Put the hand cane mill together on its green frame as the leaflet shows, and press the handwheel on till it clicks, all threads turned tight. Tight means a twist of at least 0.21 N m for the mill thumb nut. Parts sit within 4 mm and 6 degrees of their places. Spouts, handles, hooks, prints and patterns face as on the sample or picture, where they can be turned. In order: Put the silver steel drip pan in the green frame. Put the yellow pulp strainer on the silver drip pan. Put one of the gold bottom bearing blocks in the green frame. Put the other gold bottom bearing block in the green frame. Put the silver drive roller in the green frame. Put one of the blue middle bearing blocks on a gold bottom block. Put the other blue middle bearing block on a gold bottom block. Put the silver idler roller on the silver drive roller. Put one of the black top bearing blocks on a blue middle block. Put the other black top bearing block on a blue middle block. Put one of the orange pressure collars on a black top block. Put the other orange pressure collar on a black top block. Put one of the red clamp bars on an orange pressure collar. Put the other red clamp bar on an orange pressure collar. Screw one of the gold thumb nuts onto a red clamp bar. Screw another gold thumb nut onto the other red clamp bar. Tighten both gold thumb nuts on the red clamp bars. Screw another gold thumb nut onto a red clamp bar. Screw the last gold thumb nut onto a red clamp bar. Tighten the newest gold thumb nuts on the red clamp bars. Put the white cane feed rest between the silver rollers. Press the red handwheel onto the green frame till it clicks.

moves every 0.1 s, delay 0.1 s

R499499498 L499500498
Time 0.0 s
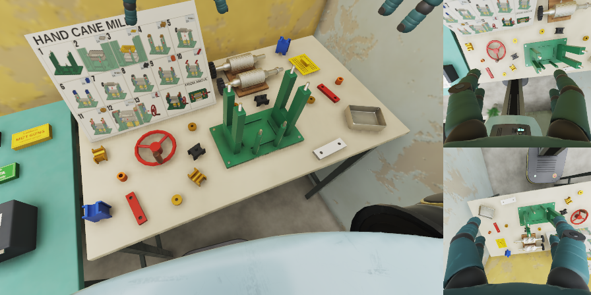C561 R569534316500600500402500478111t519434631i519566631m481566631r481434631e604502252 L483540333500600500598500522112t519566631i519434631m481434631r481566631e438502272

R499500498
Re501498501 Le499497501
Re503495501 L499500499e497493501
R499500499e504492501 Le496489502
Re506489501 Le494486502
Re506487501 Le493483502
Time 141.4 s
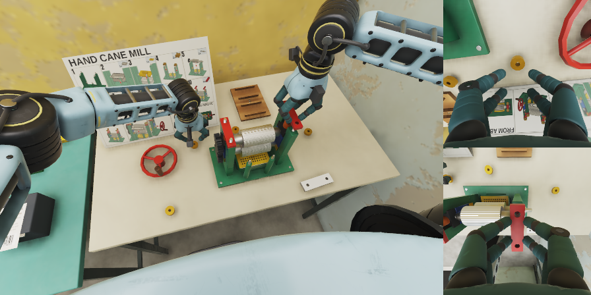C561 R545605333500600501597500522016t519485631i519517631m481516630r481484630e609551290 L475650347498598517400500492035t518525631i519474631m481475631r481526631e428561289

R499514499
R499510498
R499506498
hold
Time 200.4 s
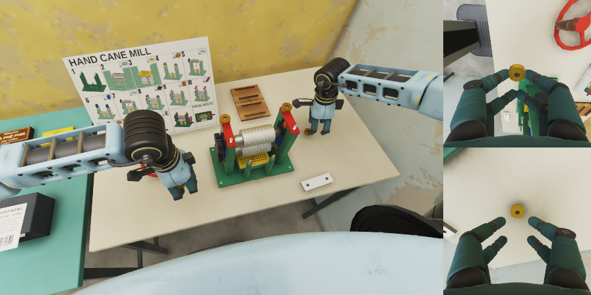C561 R584650354520598496518500598034t519475631i519525631m481525631r481474631e604561295 L479623297515599504467501594020t518518630i519482631m481493627r481505627e398573272

L545438537503450500500
L544440536503451499500m500506497
L542446534504453498500i500520492r500495498
L537461530504459497500t500489496m500505498
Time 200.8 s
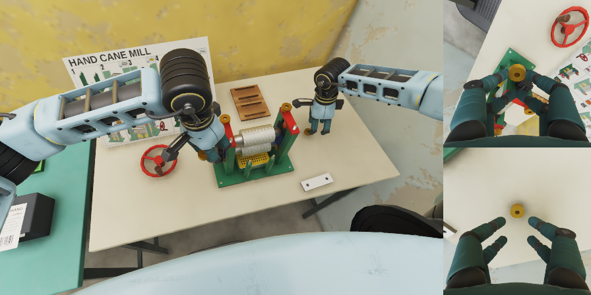C561 R584650354520598496518500598034t519475631i519525631m481525631r481474631e604561295 L494603310508599513422498562020t518518631i519481631m481493627r481505627e417566285

L530479524504466497500i500519492
L519499516504477497500i500519493r500495498
L510512509503487498500
L503515503
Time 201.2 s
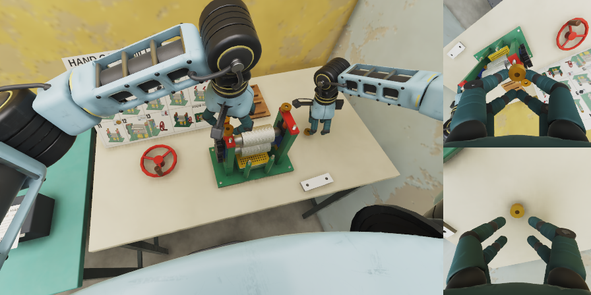C561 R583650354520598496518500598034t519475631i519525631m481525631r481474631e604561295 L505594319504598519403499525020t518518631i519481631m481493627r481505627e431561289

L500511500
L499506499t500490497m500504498r500496498
L499503499
Li500518493
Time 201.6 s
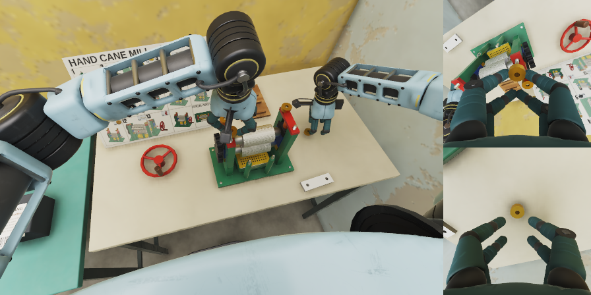C561 R584649354520598496518500598034t519475631i519525631m481525631r481474631e604561295 L506598320504598520402500521020t518518631i519481631m481493627r481505627e432562289

Lr500497498
Li500517494m500503499r500497499
Lt500490497r500498499
Li500516494m500502499
Lt500491497
Lr500498499
hold
L499500498
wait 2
L499503499499501500500
